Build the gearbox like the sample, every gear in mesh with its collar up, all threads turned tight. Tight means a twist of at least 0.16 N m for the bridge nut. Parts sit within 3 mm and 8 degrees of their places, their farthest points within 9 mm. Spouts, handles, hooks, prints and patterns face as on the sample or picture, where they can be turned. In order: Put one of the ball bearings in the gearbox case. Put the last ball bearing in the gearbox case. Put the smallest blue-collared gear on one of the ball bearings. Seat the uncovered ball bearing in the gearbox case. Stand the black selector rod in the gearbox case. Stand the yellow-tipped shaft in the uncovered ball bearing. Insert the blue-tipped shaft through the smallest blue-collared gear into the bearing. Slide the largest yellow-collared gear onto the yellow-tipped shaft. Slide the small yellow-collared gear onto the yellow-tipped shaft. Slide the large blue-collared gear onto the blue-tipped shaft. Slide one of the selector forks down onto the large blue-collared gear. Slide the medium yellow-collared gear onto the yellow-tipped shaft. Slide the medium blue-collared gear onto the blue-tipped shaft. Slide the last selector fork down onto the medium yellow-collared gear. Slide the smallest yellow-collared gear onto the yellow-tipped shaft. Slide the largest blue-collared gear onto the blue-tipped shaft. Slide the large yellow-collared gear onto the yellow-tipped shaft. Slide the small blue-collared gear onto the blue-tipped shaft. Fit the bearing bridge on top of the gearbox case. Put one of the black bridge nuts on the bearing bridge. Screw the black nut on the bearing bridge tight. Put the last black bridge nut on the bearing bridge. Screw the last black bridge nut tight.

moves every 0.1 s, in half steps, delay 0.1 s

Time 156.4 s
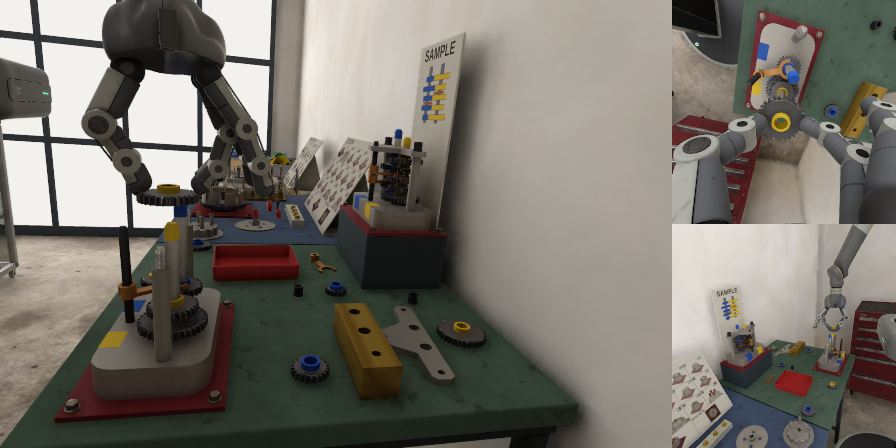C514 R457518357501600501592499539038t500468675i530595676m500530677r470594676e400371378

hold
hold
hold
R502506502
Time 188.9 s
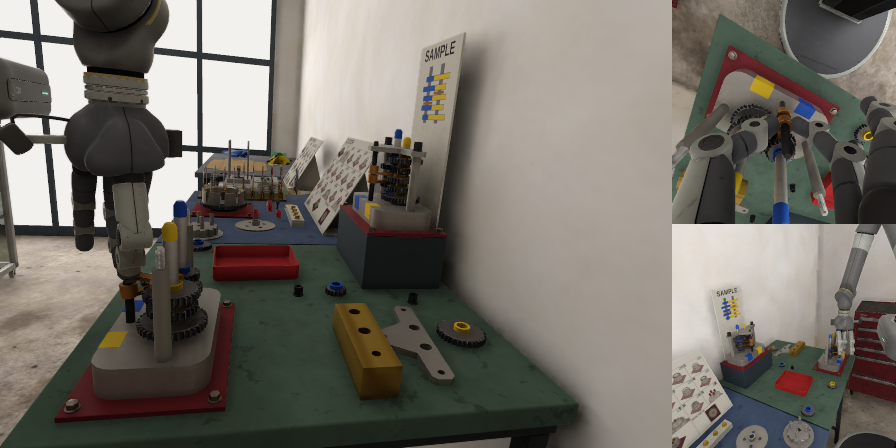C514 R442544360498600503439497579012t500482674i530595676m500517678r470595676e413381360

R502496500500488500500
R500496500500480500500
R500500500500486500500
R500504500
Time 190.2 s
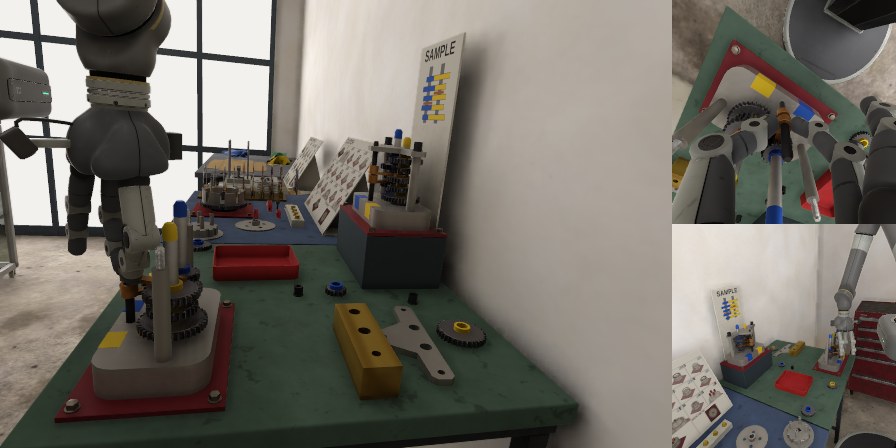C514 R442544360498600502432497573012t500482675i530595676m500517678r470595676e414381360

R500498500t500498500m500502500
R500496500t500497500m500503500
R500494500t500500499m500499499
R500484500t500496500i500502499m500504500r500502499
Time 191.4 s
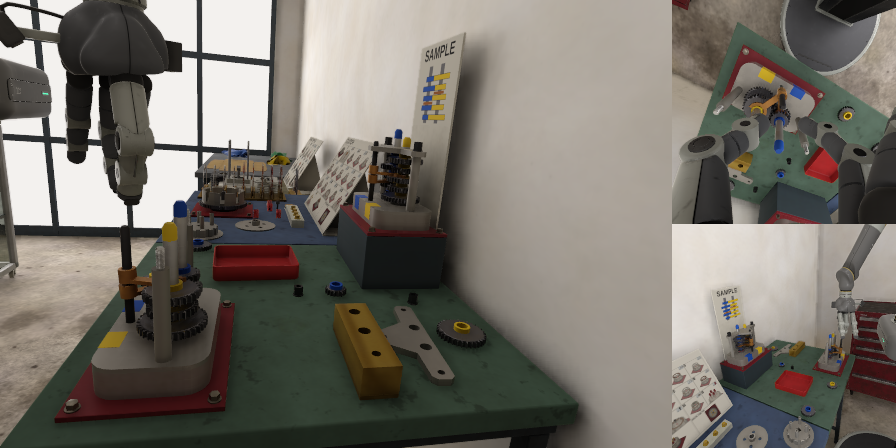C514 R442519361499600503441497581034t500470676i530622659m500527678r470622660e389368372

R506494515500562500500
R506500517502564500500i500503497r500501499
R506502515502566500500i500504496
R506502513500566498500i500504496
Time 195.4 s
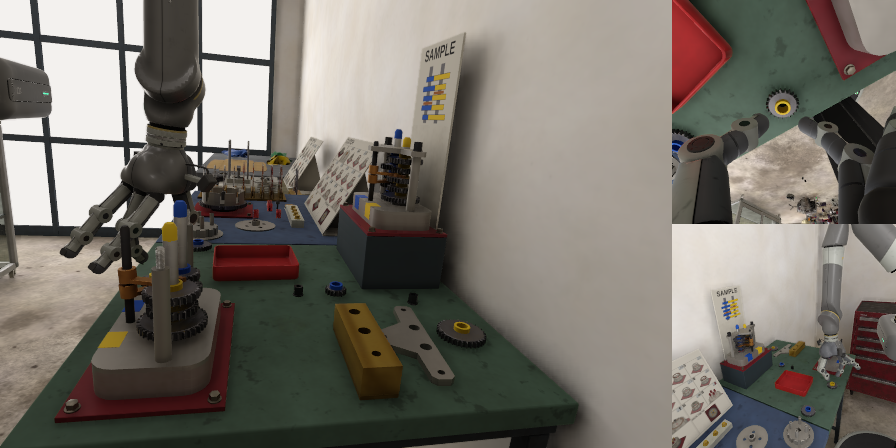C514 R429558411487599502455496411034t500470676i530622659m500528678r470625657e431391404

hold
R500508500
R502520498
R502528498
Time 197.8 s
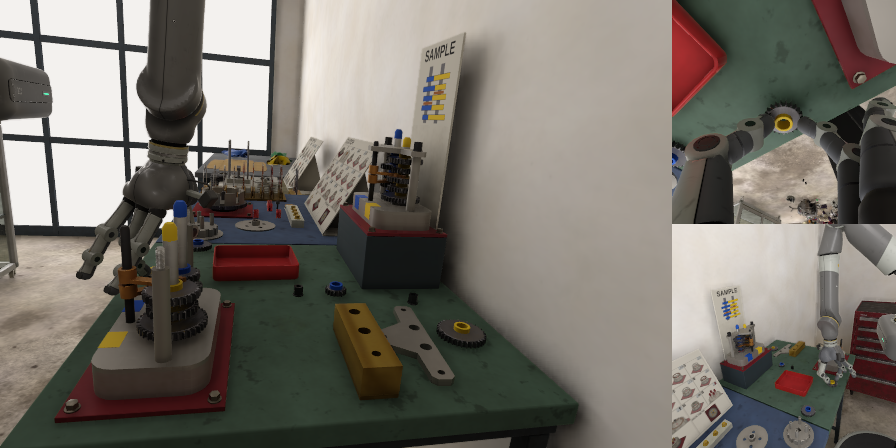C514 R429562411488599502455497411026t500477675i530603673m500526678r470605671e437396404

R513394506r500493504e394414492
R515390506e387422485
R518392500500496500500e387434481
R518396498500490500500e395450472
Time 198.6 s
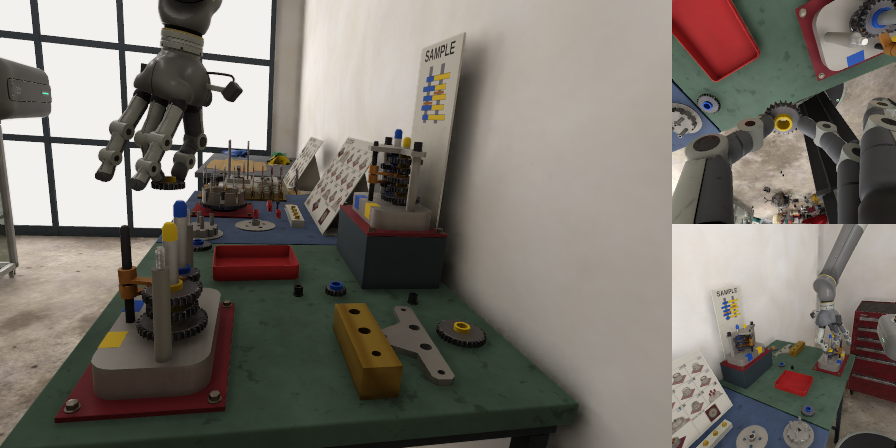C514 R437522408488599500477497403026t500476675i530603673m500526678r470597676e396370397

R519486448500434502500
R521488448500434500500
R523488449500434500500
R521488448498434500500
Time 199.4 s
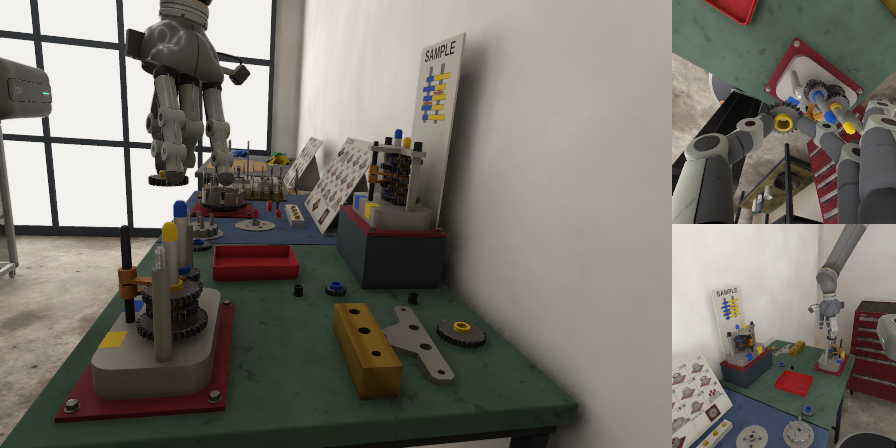C514 R446517384493599490571498429026t500476675i530603673m500526678r470597676e393368389

R519490448500434500500
R521490448498434500500
R521492446498434500500
R519492448500434502500
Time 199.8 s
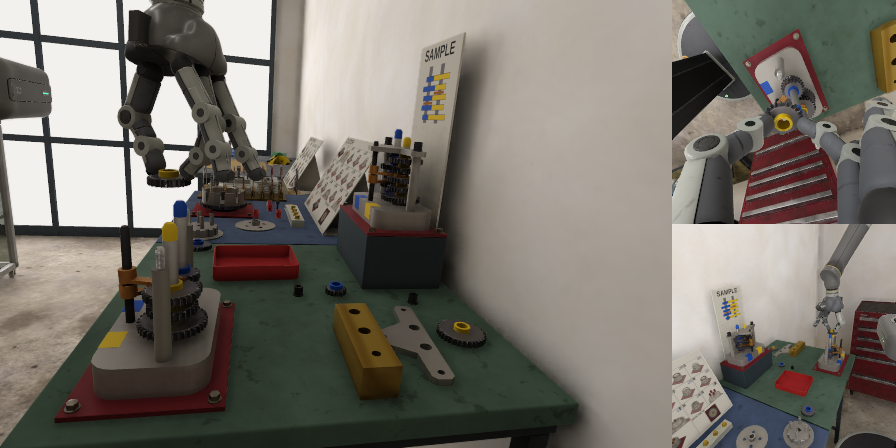C514 R451515372499599488596498473026t500476675i530603673m500526678r470597676e392368386

R519492448500434502500
R521494448498436500500
R518504454498446500500
R513516465498458500500
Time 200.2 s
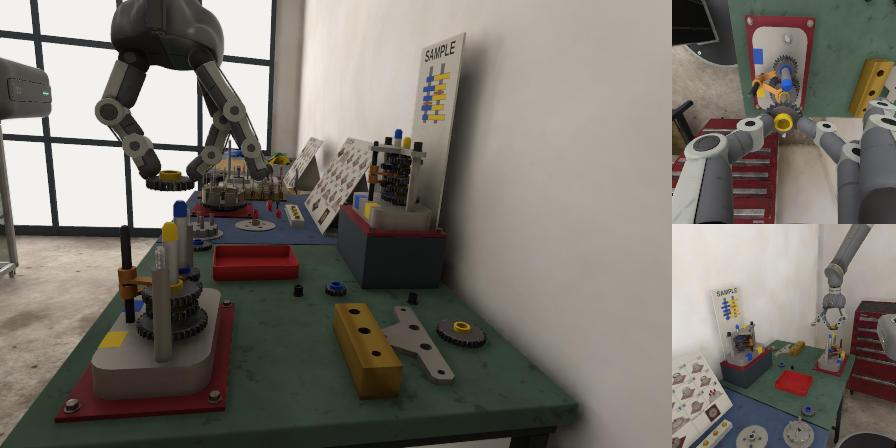C514 R456514361504599489597499522026t500476675i530603673m500526678r470597676e392368382

R507524479498474500500
R503526490500488500500
R500518498500496500500
R500506500
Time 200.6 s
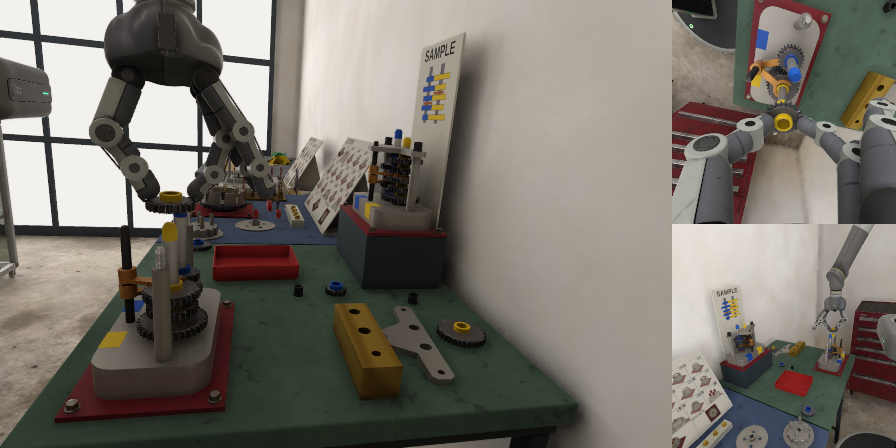C514 R457519357505599489592499539026t500476675i530603673m500526678r470597676e398370379

hold
hold
R500508500
R500518500500498500500
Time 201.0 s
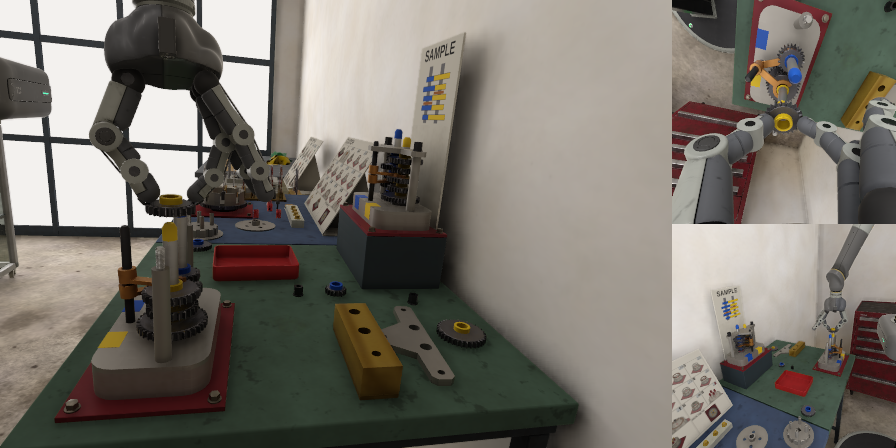C514 R457520357506599489592499539026t500476675i530603673m500526678r470597676e398370379

R498522502
R498524502
R498524500
R500526500
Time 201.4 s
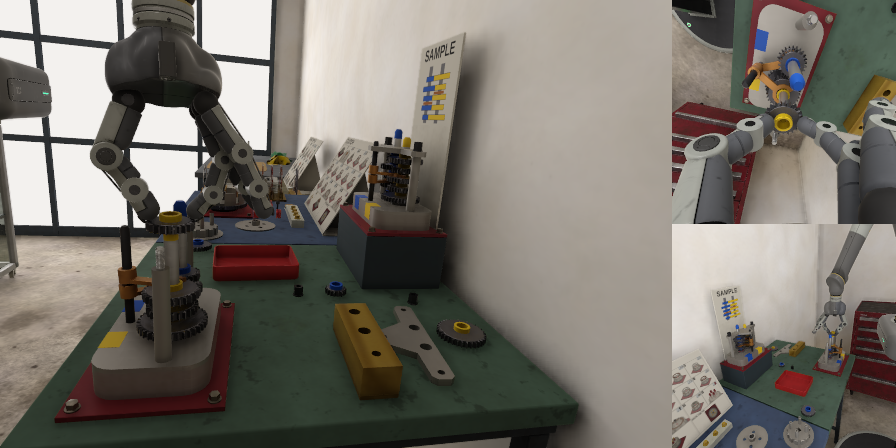C514 R457525357506599489592499540026t500476675i530603673m500526678r470597676e403372378

R500542500
R500554502
R500550502
R500538502
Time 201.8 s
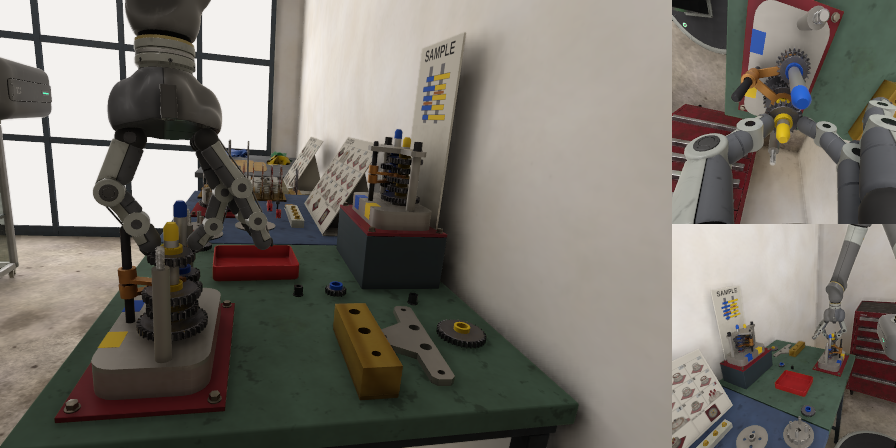C514 R457535357505599489592499539026t500476675i530603673m500526678r470597676e412376377

R500524500
R500514500
hold
hold
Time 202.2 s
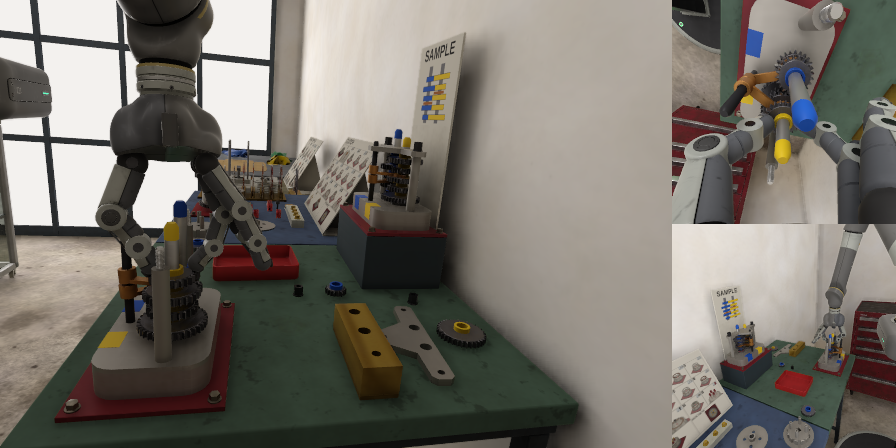C514 R457540357505599489592499540026t500476675i530603673m500526678r470597676e418380377

hold
Rt500512496i500503498m500478492r500502498
Rt500505498i500513491m500488496r500513492
R500498500t500497500i500520485m500498499r500517490
Rt500494501i500518487m500502500r500516490
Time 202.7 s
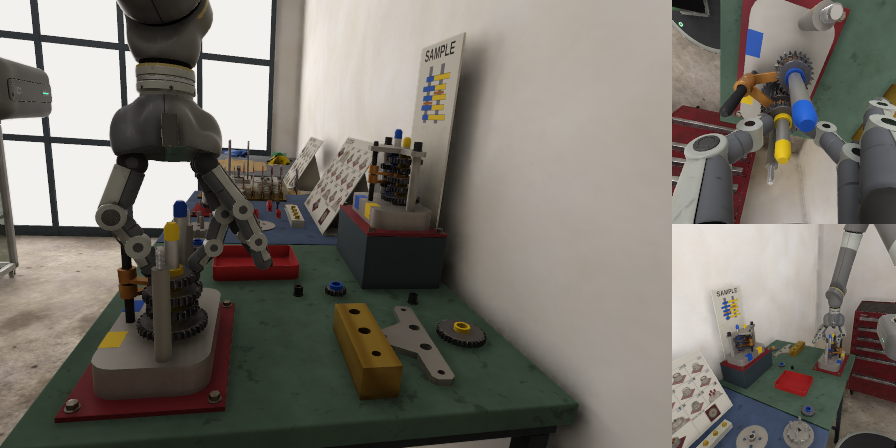C514 R457540357506599489592499540026t500476675i530604673m500526678r470600674e418380377

R500496500t500494500m500503500r500516489
R498494500t500494500m500505500r500513490
R498484500t500493500i500505495m500506500
R500470502
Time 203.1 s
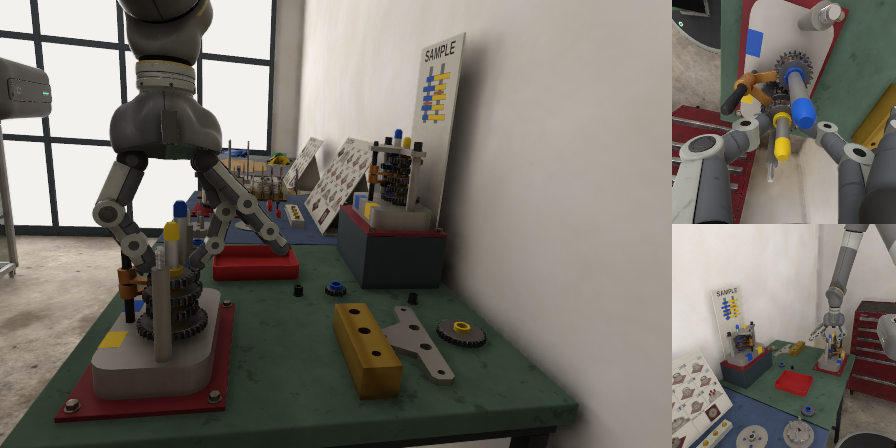C514 R457540357506599489592499540034t500470676i530621661m500528678r470621660e418379377

R499450506
R496438516500502500500
R491450537502504500500
R488472559502504500500
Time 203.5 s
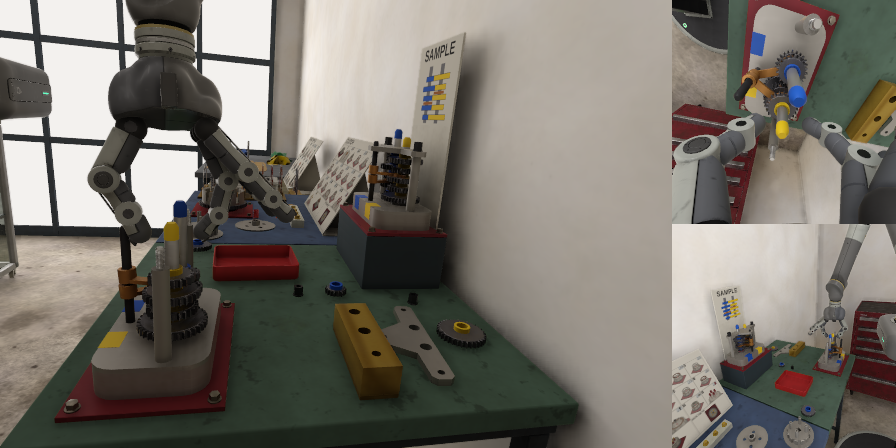C514 R457529359506599489592499539043t500466676i530624657m500532678r470624657e407374379

R483500583504506502500
R479518602504508502500
R478526610504508501500
R475526612504508501500
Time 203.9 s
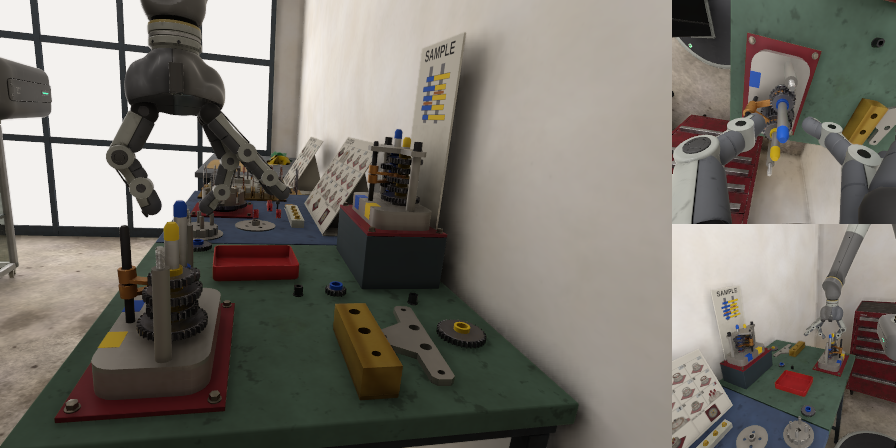C514 R453528376505599491594499535043t500465676i530624657m500532678r470625657e403372386

R473528612504508501500
R473530612506508501500
R473530612506508501500
R474530610506508501500
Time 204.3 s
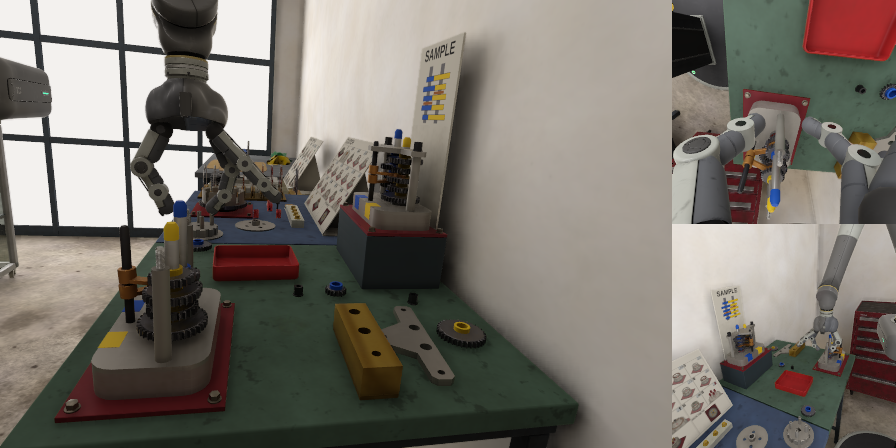C514 R447534402504600493596498528043t500465676i530624657m500532678r470625657e407374399

R470532609506510501500
R470532609506508501500
R470534609506508501500
R468534607506508499500
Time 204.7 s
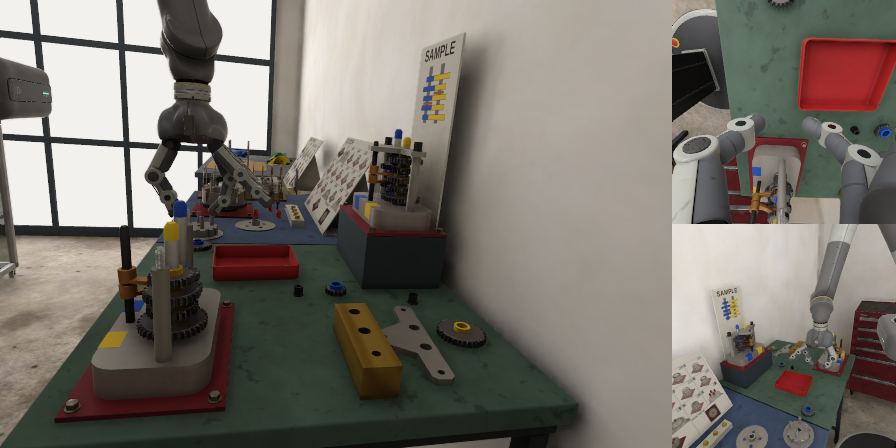C514 R441541426503600496598498522043t500465676i530624657m500532678r470625657e409379414

R468536607506508499500
R466536605506508501500
R470538593504508501500
R476538578504506499500
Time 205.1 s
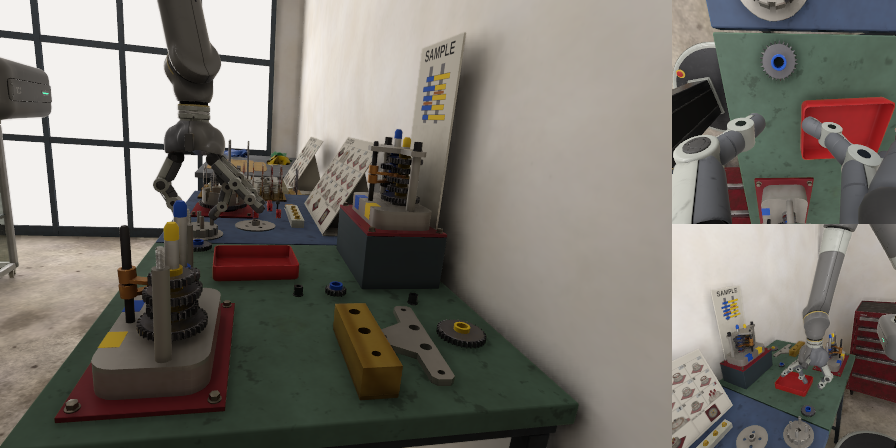C514 R433549450503600499599497515043t500465676i530624657m500532678r470625657e409386431

R485534551
R493528521
R499516504502500500500
hold
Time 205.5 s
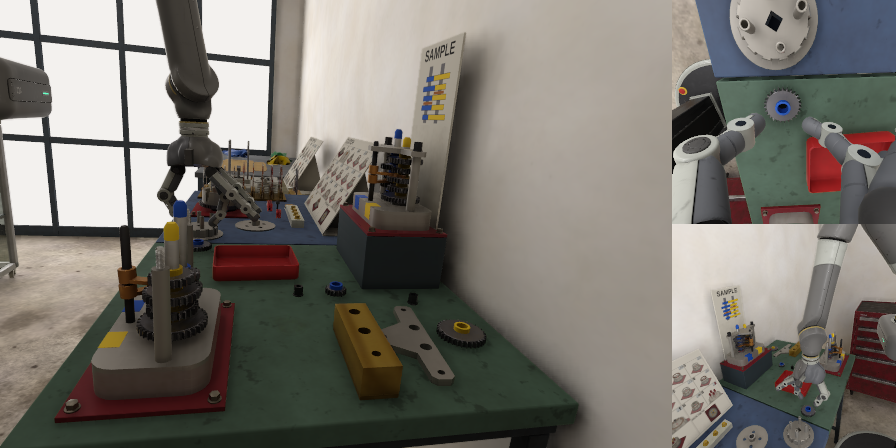C514 R430557462503600500599497512043t500465676i530624657m500532678r470625657e408393442

hold
hold
R500508500
R500520502
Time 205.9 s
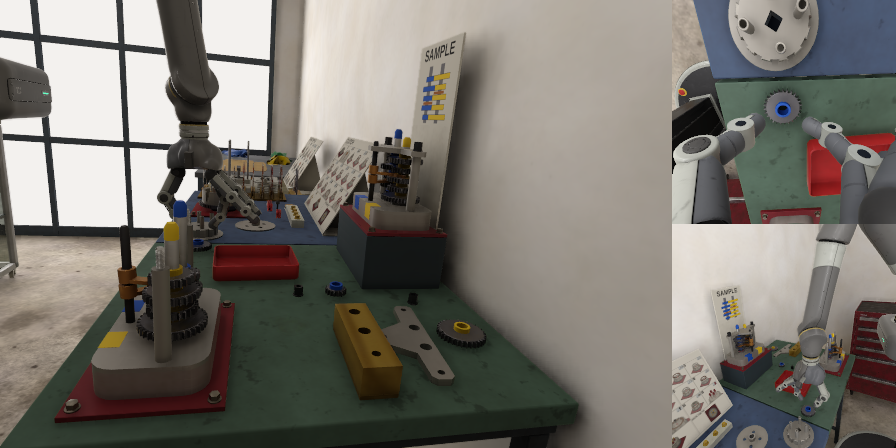C514 R430558462503600500599497512043t500465676i530624657m500532678r470625657e408394442

R500528502
R500532500
R500526498
R500518500
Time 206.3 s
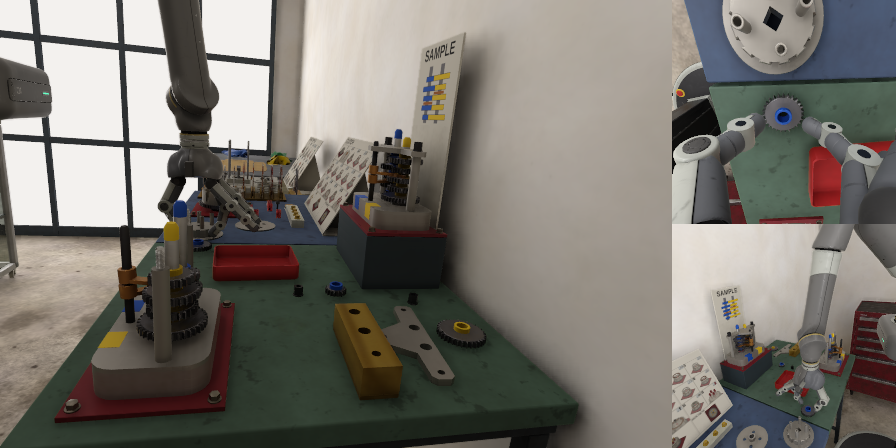C514 R430564462503600500599497512043t500465676i530624657m500532678r470625657e411398446

R500512500
R500508500t500504500m500496500
R500504500t500505500m500495500
R500504498
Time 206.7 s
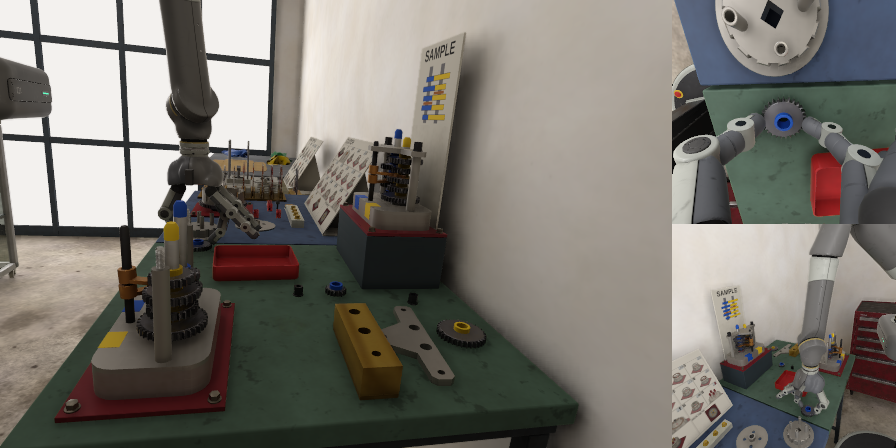C514 R430567462503600500599497512043t500466676i530624657m500532678r470625657e412401447

Rt500505500m500500499
R500504500t500505500m500501500
Rt500506500
Rt500506500
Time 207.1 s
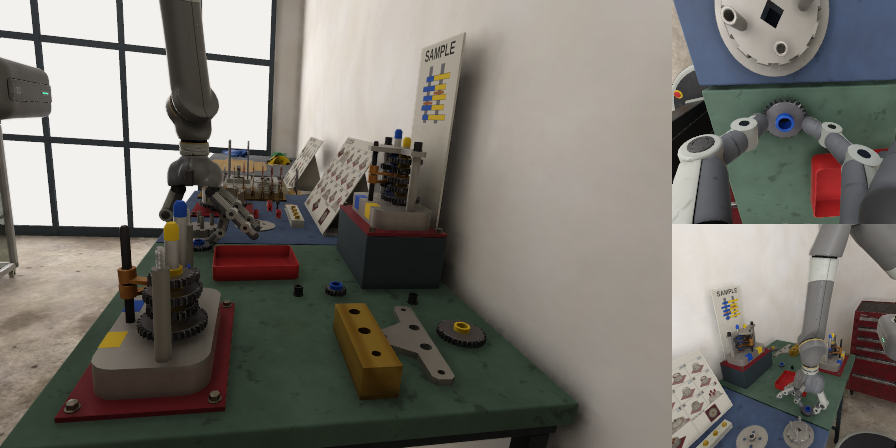C514 R430567462503600500599497512040t500470676i530624657m500533678r470625657e413401447

Rt500503499m500496499
Rt500507497i500496504m500487496r500497502
Rt500512495i500493506m500478493r500493506
Rt500513495i500493506m500476492r500492507
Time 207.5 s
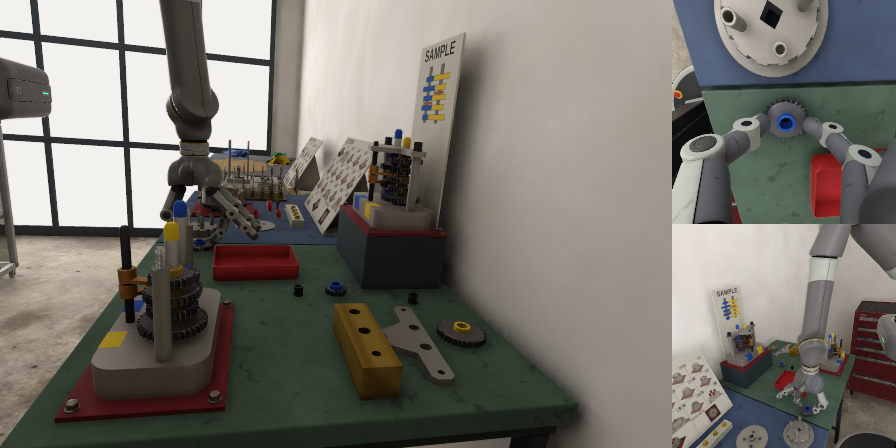C514 R430567462503600500599497512035t500473675i530623658m500532678r470623659e412401447

R498502498i500492506m500478493r500492506
R498490498i500492506r500492506
R500470498i500492506r500492506
R503440494i500492505r500492505
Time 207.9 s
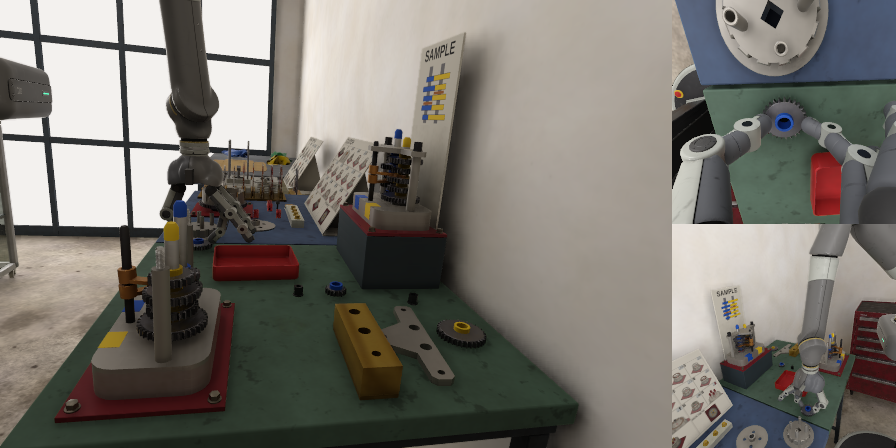C514 R430565462503600500599497512035t500473675i530614666m500531678r470613666e412401447

R504416484500502500500i500492505r500492505
R515414460i500492505r500496503e484432421
R527426435500502502500i500492505r500495503e498440409
R536440412500504502500i500492505r500496502
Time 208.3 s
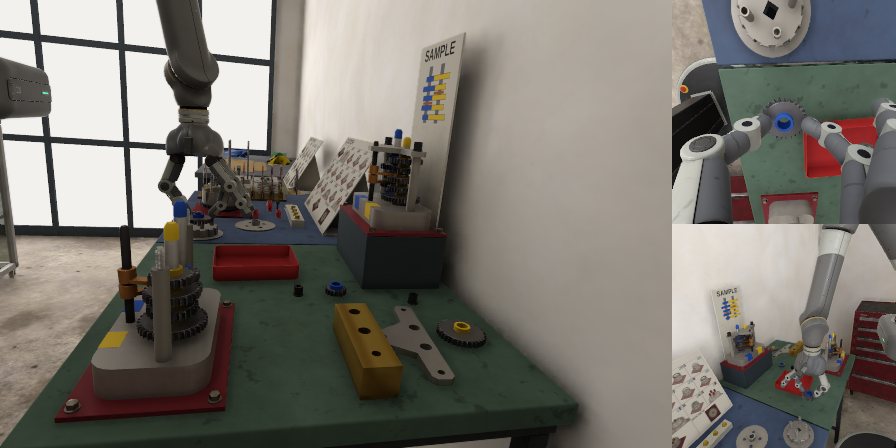C514 R432548456504600500599496511035t500473675i530604672m500531678r470606671e407387435

R537448402500506502500i500494503r500499500
R538452396500506502500r500499500
R538454394i500499500r500497501
R534456393498504500500i500498500
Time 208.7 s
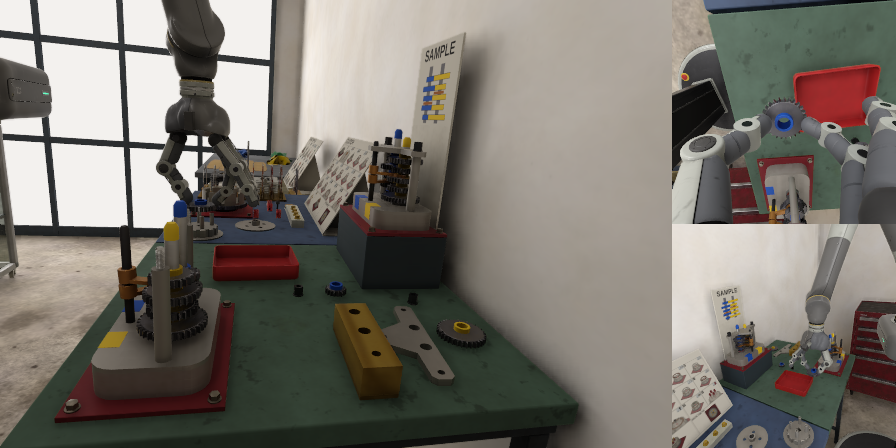C514 R440537434502600501600498507034t500473675i530597676m500531678r470603673e407378414

R532456393498506500500i500498501r500495502
R528456393498506502500i500498501r500495502
R526458390
R525460388500504502500
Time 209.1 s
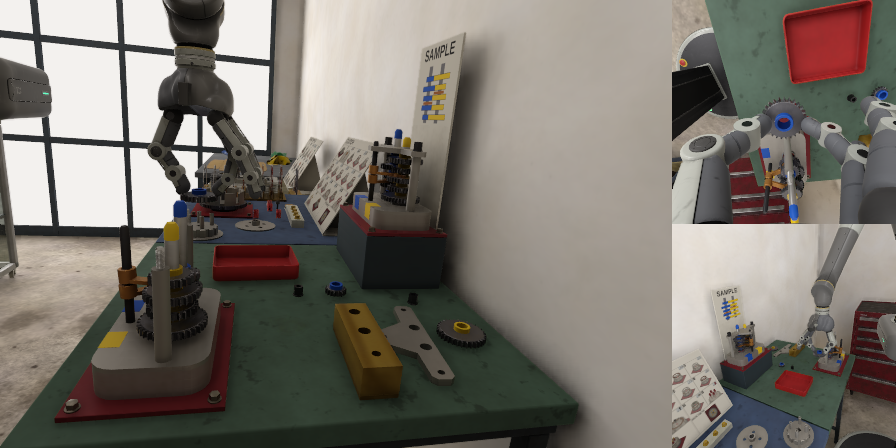C514 R447527410502600501600498504034t500473675i530595676m500531678r470597675e402372398

R523460388500506500500
R523460388498504500500
R522462392498504502500
R519470404498504502500
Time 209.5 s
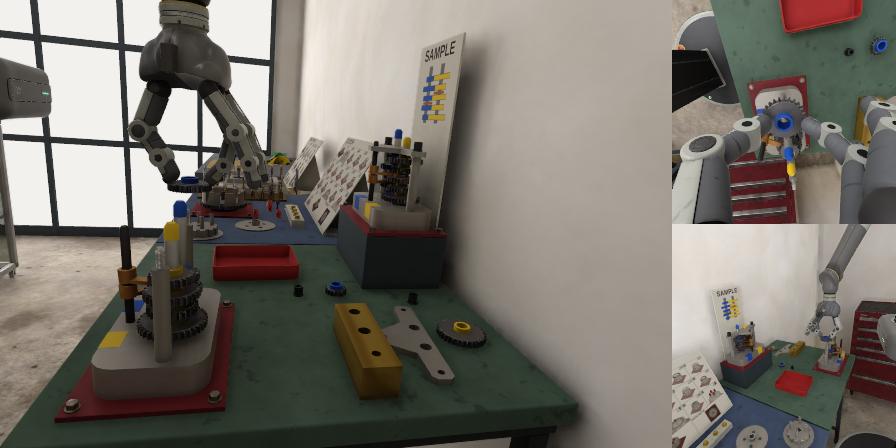C514 R452518385502600501600498501034t500473675i530595676m500531678r470595676e395369387

R516480419
R511496449498502500500
R505508474
hold
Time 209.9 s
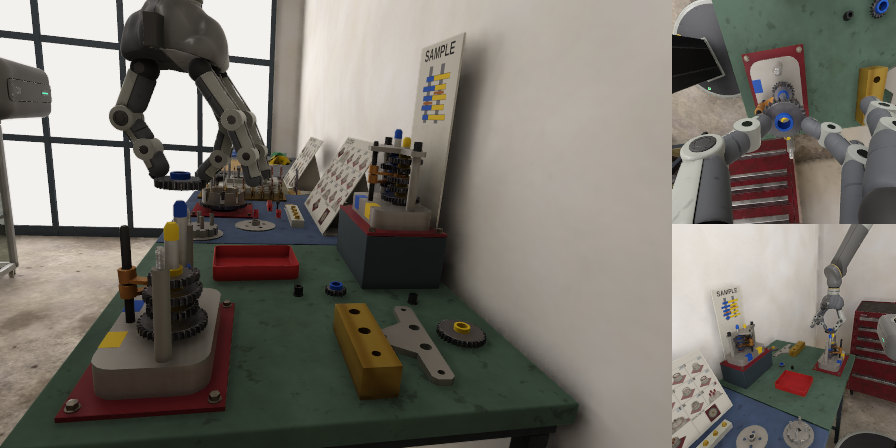C514 R455516370501600501600499499034t500473675i530595676m500531678r470595676e394369383

hold
R500500500
R500500500
hold
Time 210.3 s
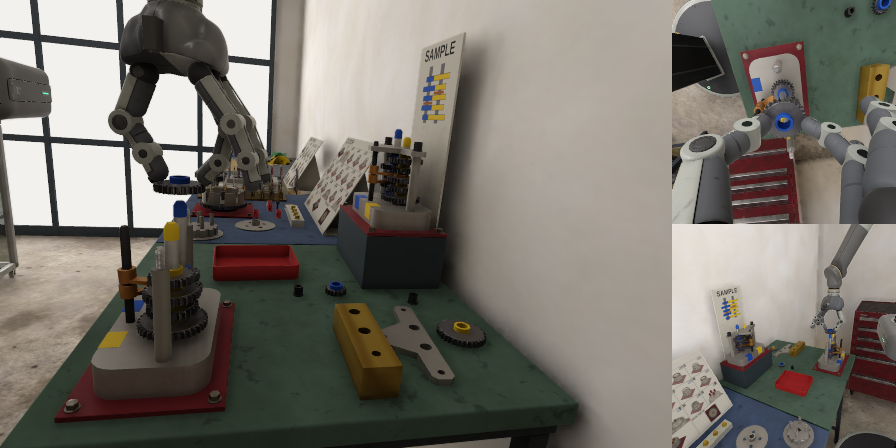C514 R455517369501600500600499499034t500473675i530595676m500531678r470595676e395369383

R500508500
R498518500
R498524500
R500524500
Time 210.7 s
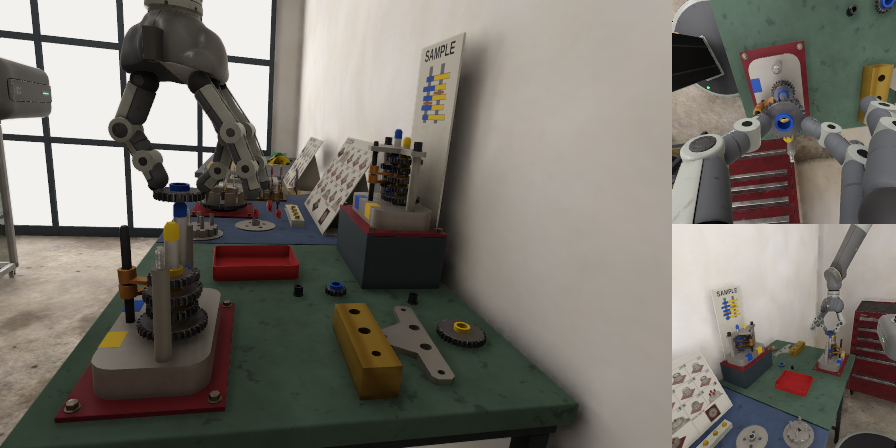C514 R455519369501600500600499499034t500473675i530595676m500531678r470595676e397370382

R500526500
R500530500
R498550500
R498566500
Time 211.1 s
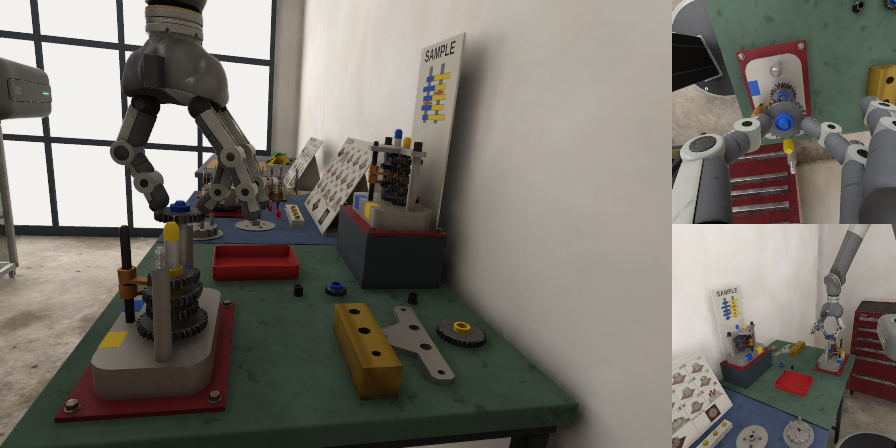C514 R455527369501600500600499499034t500473675i530595676m500531677r470595676e404372381

R500562500
R500546500
R498528502
R498514502
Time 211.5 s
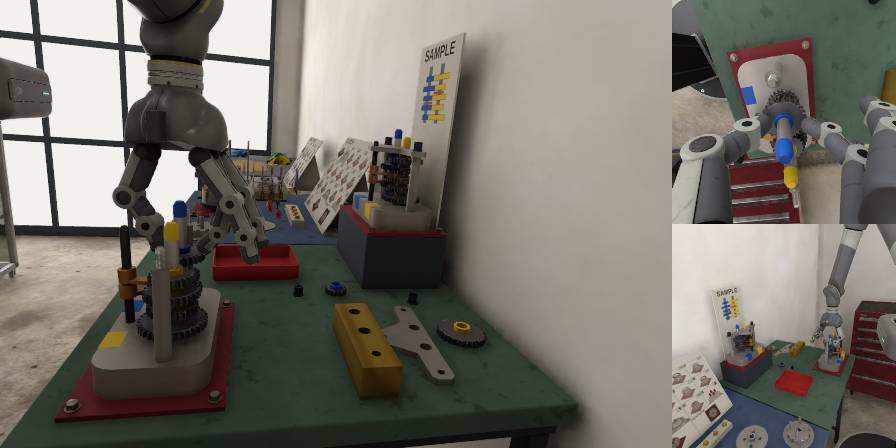C514 R455539369501600500600499499034t500473675i530595676m500531678r470595676e416378379

R500506500
hold
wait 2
Rt500508498i500507496m500484496r500507497
R500498500t500499500i500517491m500493499r500520489
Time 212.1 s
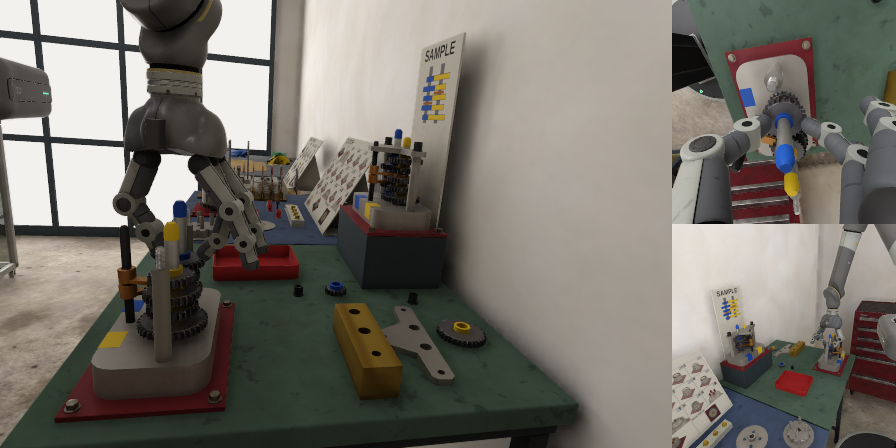C514 R455541369501600500600499499034t500473675i530595676m500531677r470595676e418380378

R500496500t500493501i500521487m500500501r500522486
Rt500493501i500519487m500502501r500520486
R498494500t500492501i500513490m500504501r500514489
R500482500t500490500i500510492m500509500
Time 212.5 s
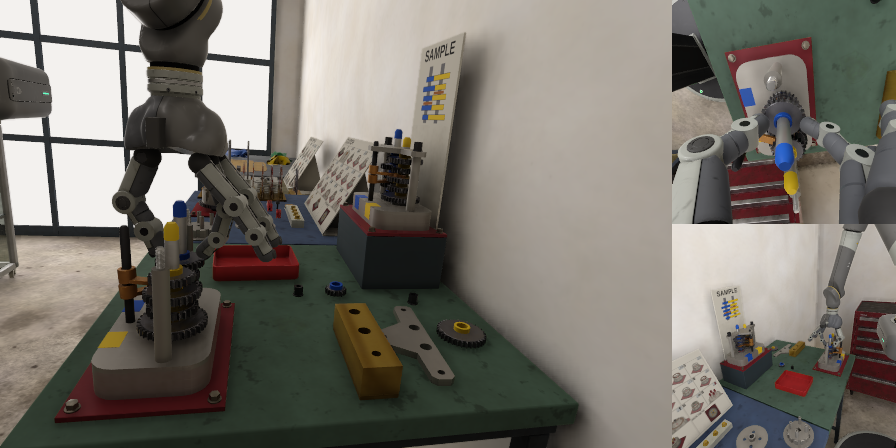C514 R455540369501600500600499499038t500469676i530614665m500530678r470616664e418379378

R500466500m500507500
R500436500
R502410500
R508408501500496500500
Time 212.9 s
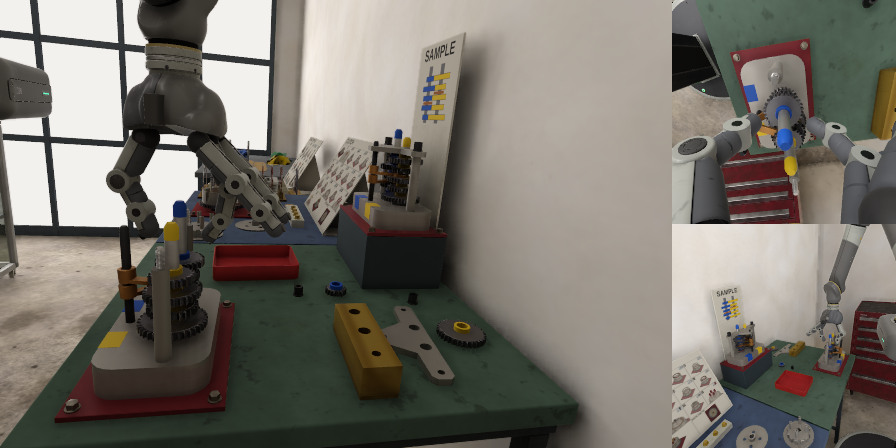C514 R455532369501600500600499499054t500460676i530624658m500538678r470624657e410375380

R522426503500490502500
R546462506500480502500
R571496509500470500500
R593526512500460500500
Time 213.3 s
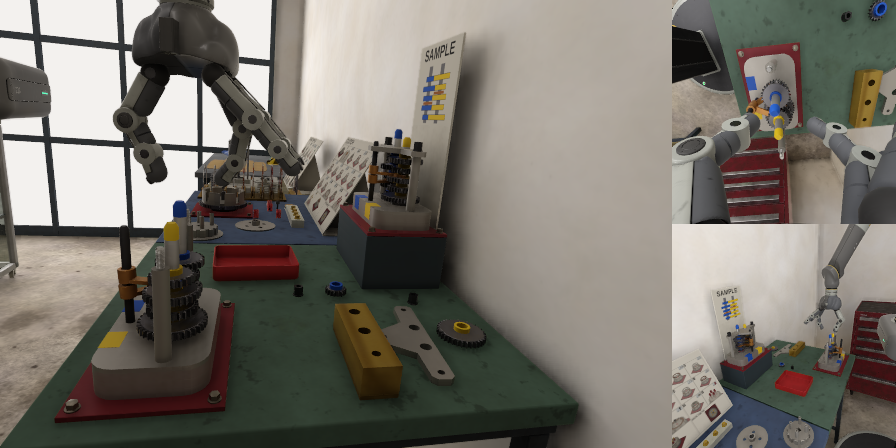C514 R460516370502600500600498507056t500459676i530624657m500538678r470625657e398370383

R607542516500454500500
R613548517500452500500
R615550515500450498500
R615550515500450498500
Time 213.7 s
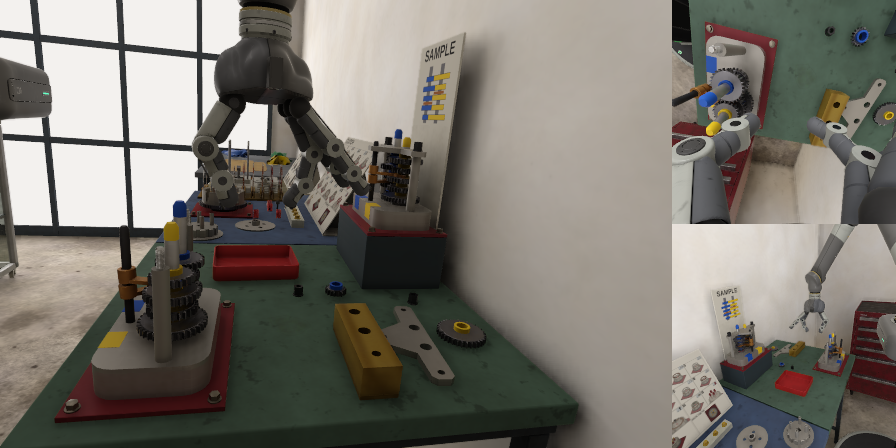C514 R482524373500600501592500540056t500459676i530624657m500538678r470625657e418380380

R613548515500450498500
R615548517501450496500
R615550517501450496500
R615550515501450496500
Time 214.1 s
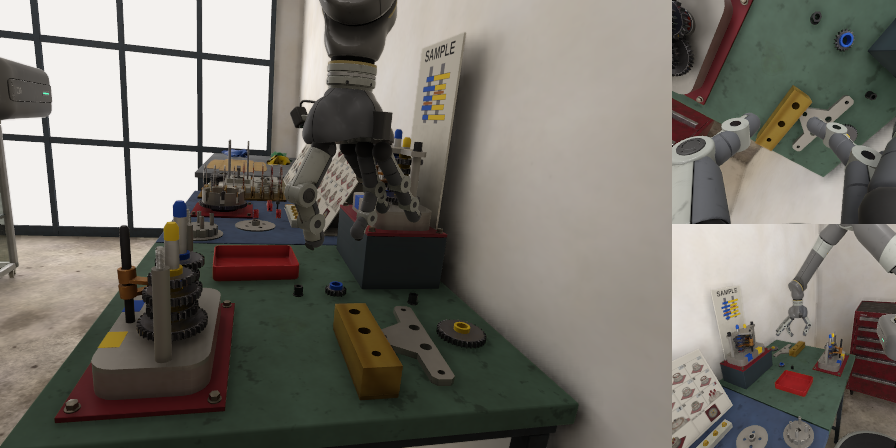C514 R508535377500600501570499572056t500459676i530624657m500538678r470625657e438396377

R615548515502450496500
R607546514502454496500
R599544513501456496500
R589538514500460498500
